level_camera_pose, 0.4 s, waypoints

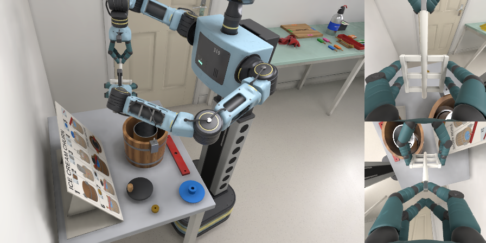R -180 570 992, 1 100 -6, -99 0 -13, 1, tips 18 -7 130, 19 10 131, -19 5 130, -19 -4 131. L -169 669 919, -11 44 89, 99 0 13, 83, tips 19 47 131, 19 -52 131, -19 -52 131, -19 48 131. Base. Camera 952, 8 66 75, 99 -12 0
R455643498501600494401500487001t500500500i500500500m500500500r500500500 L458667480489544589599500513083t500500500i500500500m500500500r500500500 B500500500

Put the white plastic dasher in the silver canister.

R455642498501600494401500487000t500528481i500459467m500463468r500540465 L458667480489544589599500513107t500514500i500488500m500490500r500512500
